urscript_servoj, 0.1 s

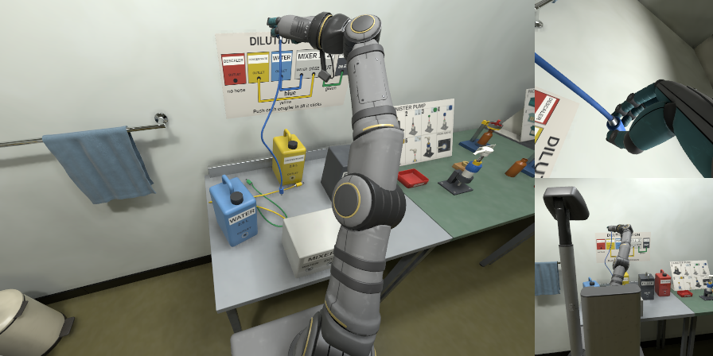R joints 39 33 40 29 47 55 -123, 621 -68 595, 99 -1 -14, 6 94 33, 12, tips 13 25 104, 21 48 105, 5 51 105. Torso joints 498. Base. Camera 21 135 658, 73 -21 -65, -27 -96 0
servoj([0.6798, 0.5679, 0.7052, 0.5103, 0.8198, 0.9520, -2.1441])
rq_move(217)
set_thumb([0.013, 0.025, 0.104])
set_index([0.021, 0.048, 0.105])
set_middle([0.005, 0.051, 0.105])
set_torso([0.498])
set_base([0.000, 0.000, 0.0000])

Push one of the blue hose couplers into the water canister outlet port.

servoj([0.6795, 0.5677, 0.7046, 0.5097, 0.8194, 0.9527, -2.1428])
rq_move(255)
set_thumb([0.015, 0.044, 0.097])
set_index([0.017, 0.034, 0.099])
set_middle([0.005, 0.046, 0.103])
